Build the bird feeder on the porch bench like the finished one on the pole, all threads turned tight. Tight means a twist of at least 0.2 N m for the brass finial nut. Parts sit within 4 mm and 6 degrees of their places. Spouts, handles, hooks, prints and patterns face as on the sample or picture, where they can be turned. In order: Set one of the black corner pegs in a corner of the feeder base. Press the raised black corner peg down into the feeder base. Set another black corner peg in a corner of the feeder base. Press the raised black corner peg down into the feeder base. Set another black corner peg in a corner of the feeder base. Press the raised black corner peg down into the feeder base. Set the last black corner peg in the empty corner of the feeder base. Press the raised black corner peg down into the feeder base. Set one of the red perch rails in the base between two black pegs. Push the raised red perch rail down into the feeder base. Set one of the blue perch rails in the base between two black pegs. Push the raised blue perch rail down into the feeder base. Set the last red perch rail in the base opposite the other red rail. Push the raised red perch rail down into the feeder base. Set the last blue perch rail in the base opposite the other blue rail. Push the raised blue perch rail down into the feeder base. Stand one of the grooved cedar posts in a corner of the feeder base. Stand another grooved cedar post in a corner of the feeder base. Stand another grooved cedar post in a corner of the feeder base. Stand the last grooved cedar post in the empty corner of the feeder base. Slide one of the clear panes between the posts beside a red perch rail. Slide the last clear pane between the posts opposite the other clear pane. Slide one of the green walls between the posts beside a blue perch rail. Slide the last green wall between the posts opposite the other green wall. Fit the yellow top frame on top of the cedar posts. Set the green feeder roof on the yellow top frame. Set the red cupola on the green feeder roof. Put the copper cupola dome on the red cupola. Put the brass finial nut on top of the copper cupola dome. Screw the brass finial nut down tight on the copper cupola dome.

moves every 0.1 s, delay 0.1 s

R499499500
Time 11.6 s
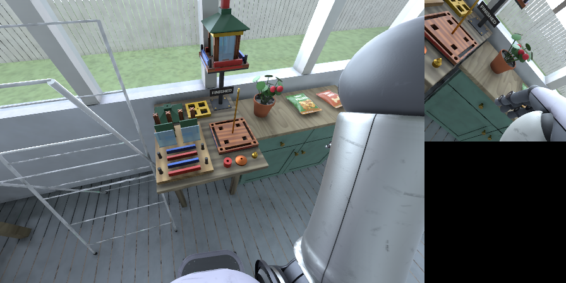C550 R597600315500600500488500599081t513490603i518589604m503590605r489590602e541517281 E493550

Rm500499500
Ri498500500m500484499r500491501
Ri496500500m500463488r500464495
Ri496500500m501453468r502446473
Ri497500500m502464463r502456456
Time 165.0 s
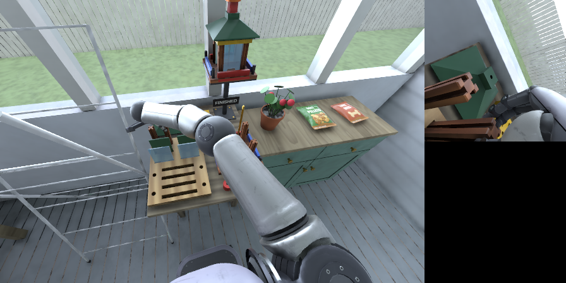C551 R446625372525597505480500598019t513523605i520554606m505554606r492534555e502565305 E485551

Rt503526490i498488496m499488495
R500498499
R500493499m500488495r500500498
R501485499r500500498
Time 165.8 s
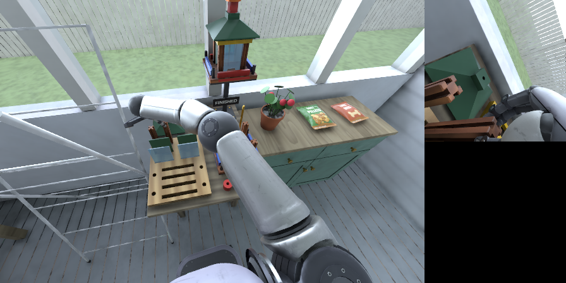C551 R448618372525597505480500598015t513526604i520554605m505554605r492534550e504561306 E485551

R550470508
R557477506r500501498e555474509
R561485502e559478506
R562490499e560482502
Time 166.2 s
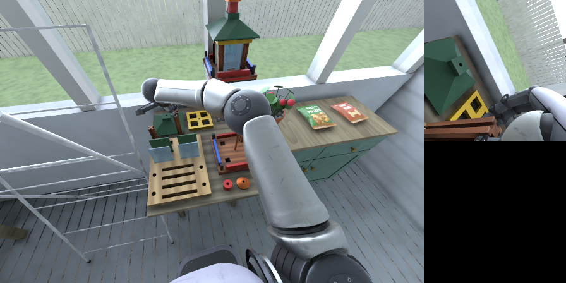C551 R463607375525597505480500598015t513526604i520553605m505554605r492534549e520550309 E485551

R562494496e559484497
R562496493r500501499e558488494
R562499491e557491490
R561502490e555496488
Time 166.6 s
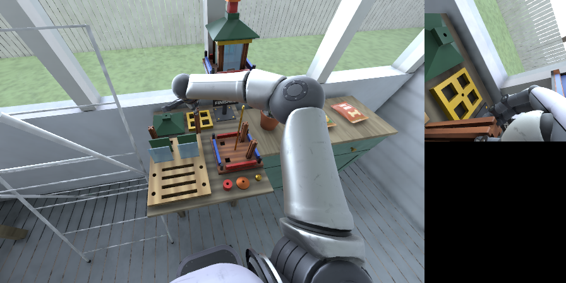C551 R485605374525597505480500598015t513526604i520553605m505554605r492535547e541544308 E485551

R557511490e551502487
R551520491e544508489
R537527493
R523530495
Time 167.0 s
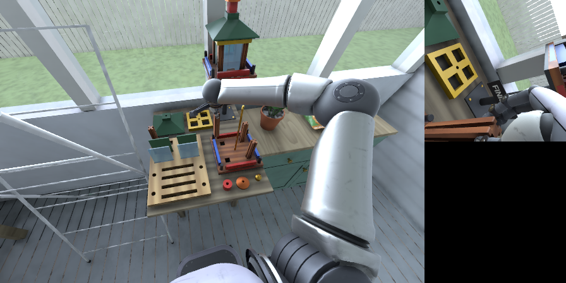C551 R506608372525597505480500598015t513526604i520553605m505554605r492536547e560544304 E485551

R510527497
R503521498
R500512499
hold
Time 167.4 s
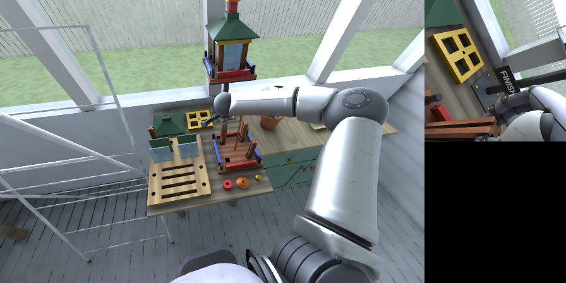C551 R513618370525597505480500598015t513526604i520553605m505554605r492536547e564547304 E485551

hold
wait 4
R498498498
hold
R498499499
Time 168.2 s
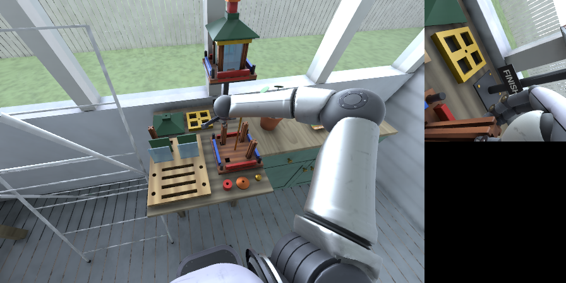C551 R513619370525597505480500598015t513526604i520553605m505554605r492536547e564548304 E485551

hold
hold
hold
R500500498500501500500
R500501498501502500500
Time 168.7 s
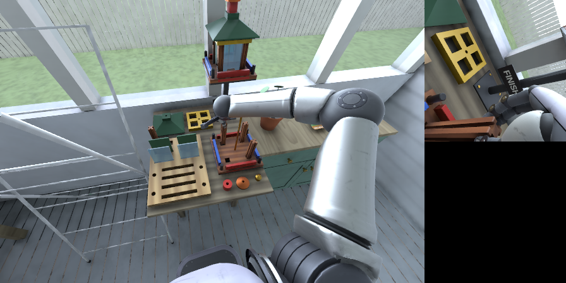C551 R512619370525597505480500598015t513526604i520553605m505554605r492536547e563548304 E485551

R500503498501503500500
R499505498
R499506498
R499506499
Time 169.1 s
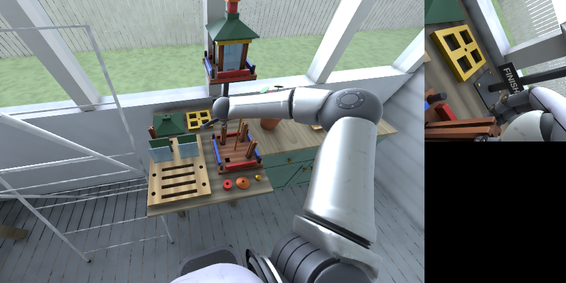C551 R512621370525597505483499599015t513526604i520553605m505554605r492536547e563548305 E485551

R500505499
hold
hold
R500506499t503526489i498487495m499487494
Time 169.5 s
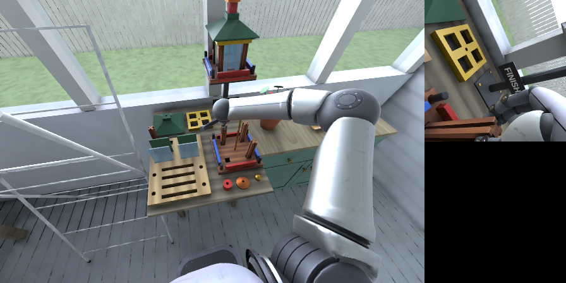C551 R512622370525597506483499599015t513526604i520553605m505554605r492536547e563548306 E485551

R500509499t503528487i498486494m499486493
R500511499
R500512499499501500500i498486495
R500513499
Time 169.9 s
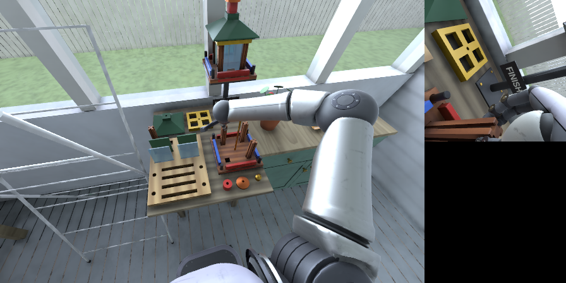C551 R513623370525597506483499599014t512526604i520552604m505553604r492536547e562549306 E485551

R500514500
R501514500
R501514499e501507502
Re502508502
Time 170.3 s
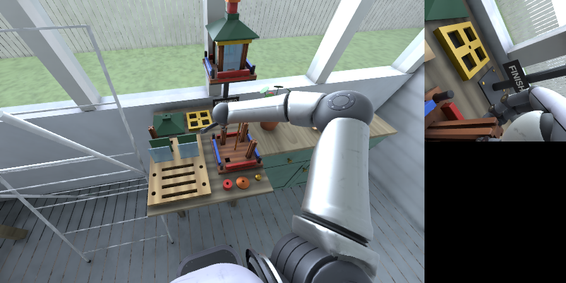C551 R513625371525597506484499599014t511526604i520553605m505554604r492536547e562550307 E485551

hold
hold
hold
R501507499
R501504499
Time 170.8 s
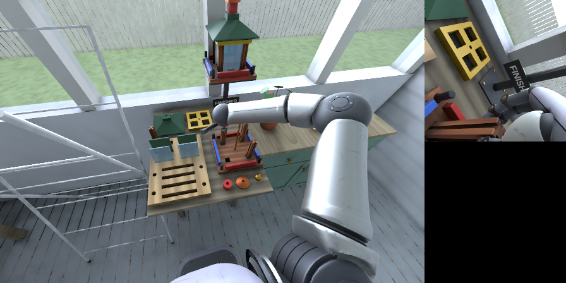C551 R512626371525597506484498599014t511527604i520553605m505554604r492536547e562551307 E485551

R500502499500500500500
R500500499t504521492i498490497m500489496
R500500499t501508498i499496499m500496499
R499500499t500499500i500501500m500501500
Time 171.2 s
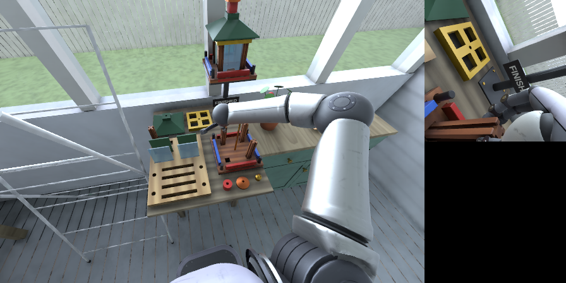C551 R512626370525597506484498599015t511527604i520553605m506554605r492536547e562551306 E485551

Rt500498500i500502500m499502500
Rt500498500i500503500m500503500
Rt500497500i500504500m500504500
Rt501493500i500506500m500506500r500499504
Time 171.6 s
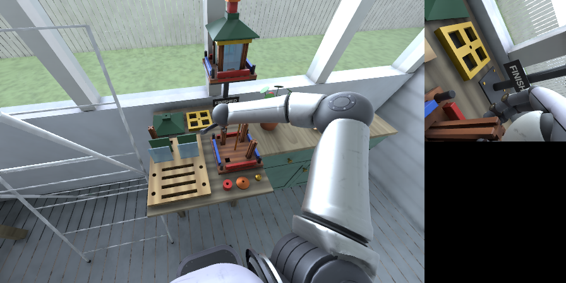C551 R512626370525597505484499599021t511523604i520556605m505557605r492536547e562551306 E485551

Rt501493500m500504500
Rt501495500m500502500r500499504
Rr500499505
R500498499t501500500
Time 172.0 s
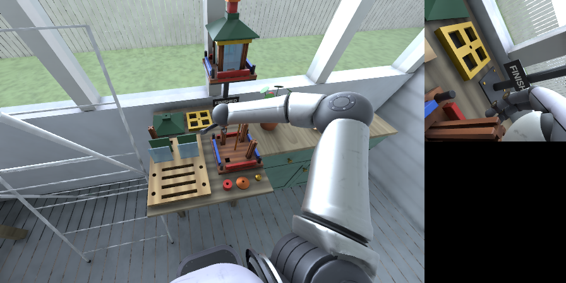C551 R512626370525597505484499599032t512517604i521561605m505562605r492535551e562551306 E485551

R500492499i499500500r500499504
R499484499
R498471499
R495461500
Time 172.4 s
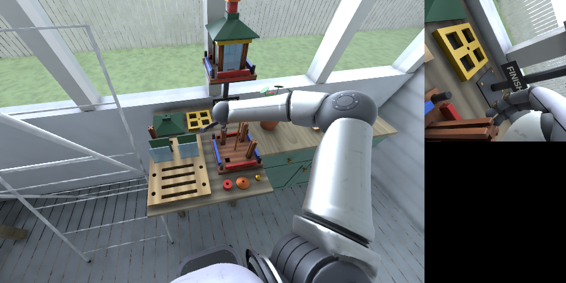C551 R512623370525597505484499599032t513517604i520562605m505562605r492534555e563550305 E485551

R488455501500500501500
R478456502500500502500e491486497
R463467502499499506500e482492503
R451480503498499509500e475498508
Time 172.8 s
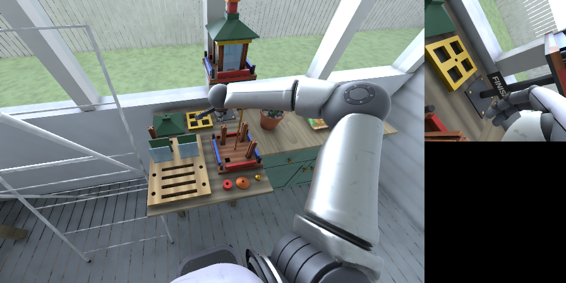C551 R507608371523597506484498599032t513517604i520562605m505562605r492534555e562544304 E485551

R443492501497499512500e470503511
R439499500497499514500e468506512
R437503498497499515500e467509512
R437505497497499515500e467511511
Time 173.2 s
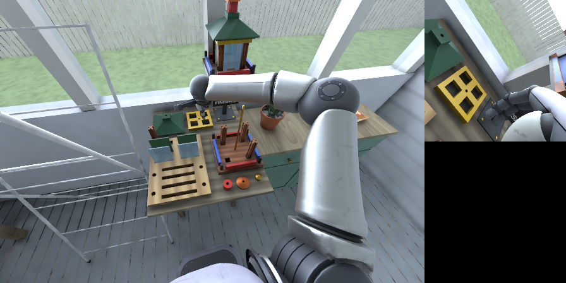C551 R487605371508600502483499598032t513517604i520562605m505562605r492534555e552544307 E485551

R438507496497499515500e466513510
R438509496497499515500e465514508
R438511496498499515500e464517507
R438512496498499514500e463521506
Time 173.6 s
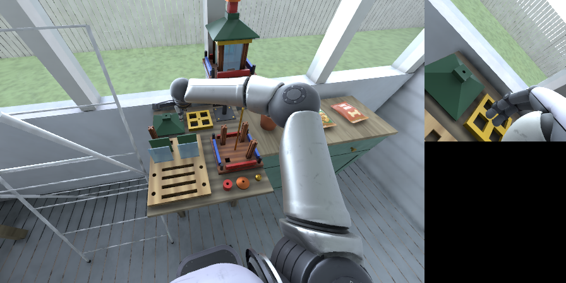C551 R464608370490599498482500598032t513517604i520562605m505562605r492534555e539548310 E485551

R440514496498499512500
R442515496498499510500
R448516497
R456515497500500503500
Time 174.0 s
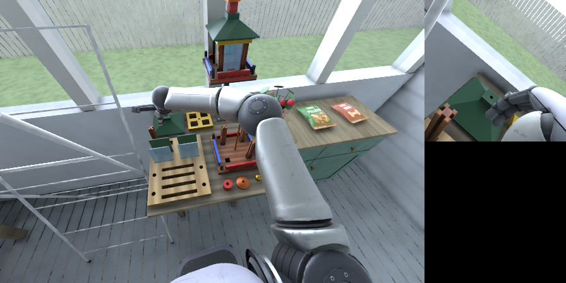C551 R443613369476597495480501598032t513517604i520562605m505562605r492534555e525556312 E485551

R470513498
R483511498
R493507499
hold
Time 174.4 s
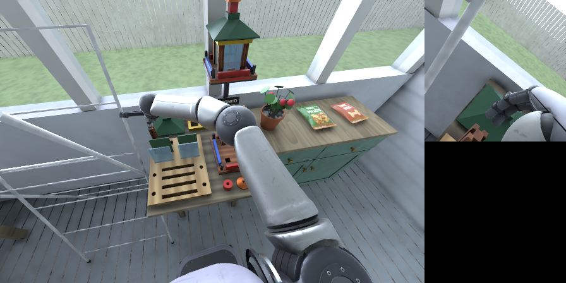C551 R433618368475597495480501598032t513517604i520562605m505562605r492534555e513562310 E485551

hold
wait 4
R501499499
hold
hold
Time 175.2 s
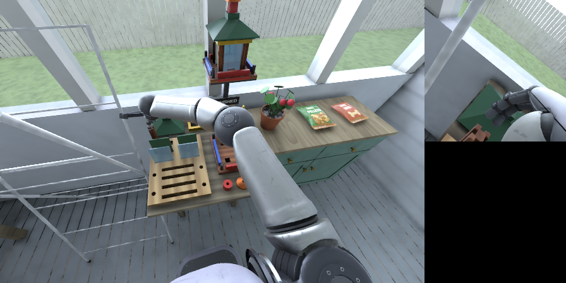C551 R432618369475597495480500598032t513517604i520562605m505562605r492534555e512562310 E485551

hold
R500506499
R499513499
R499518499
R499517499
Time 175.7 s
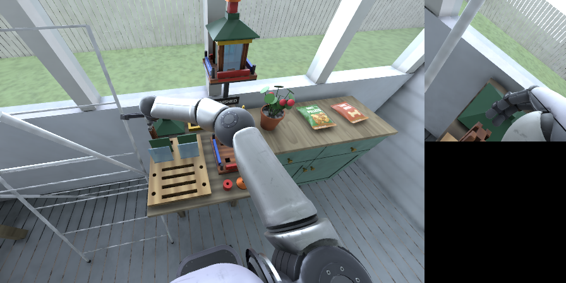C551 R432620369475597495480500598032t513517604i520562605m505562605r492534555e512563310 E485551

R500511499
R500505499
hold
Rt500503500i500496500m500496500
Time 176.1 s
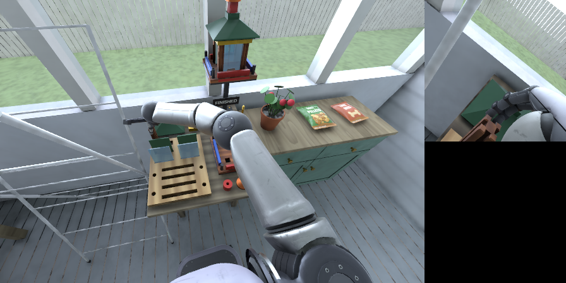C551 R432625369475597495480500598032t513517604i520562605m505562605r492534555e511565310 E485551

Rt500504500
Rt500504500i500496500m500496500
Rt500503500i500496500m500496500
Rt500503500i500496500m500496500
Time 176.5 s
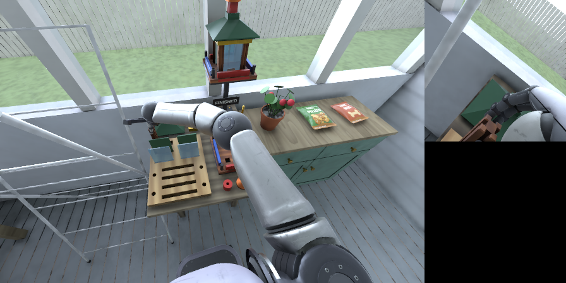C551 R432625369475597495480500598025t513520604i520558605m505558605r492534555e511565310 E485551

Rt500503500i500496500m500496500
Rt500503500i500496500m500496500
Rt500499500i500495500m500500501
Rt500508498i500497499m500497499r500500499
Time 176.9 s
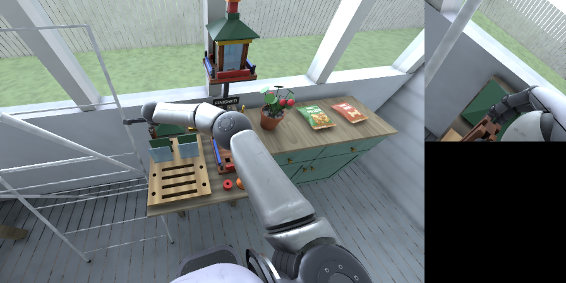C551 R432625369475597495480500598019t513522604i520554605m505554605r492534555e511565310 E485551

Rt501518494i499493497m500493496r500500498
R500498499t503526491i498490496m499489495r500500497
R500492499t503524491
R500484499i498488496m499489495r500500498e505495500
